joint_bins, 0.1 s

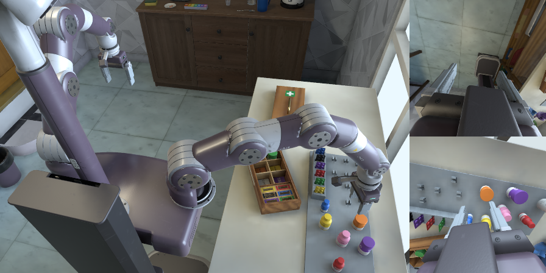R joints 69 67 2 68 1 37 0, 257 -691 118, 4 -9 -99, -94 -35 -1, 52. L joints 7 34 -7 98 0 55 -8, 492 243 338, 0 0 -100, 0 -100 0, 94. Torso joints 810. Base. Camera -395 -399 1045, 66 23 -72, 26 -96 -7

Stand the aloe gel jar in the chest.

130 133 127 123 127 128 127 140 128 128 128 128 128 128 128 255 128 128 128 128
